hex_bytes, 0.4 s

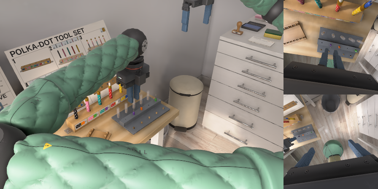R 199 312 867, 0 100 0, 76 0 65, 110. L -26 519 695, 0 100 0, 71 0 70, 18. Camera 620, 0 59 81, 100 -1 0

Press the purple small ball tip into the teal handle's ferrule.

7FD7FF7FF8008008000007FF7FB8C1800800800D71
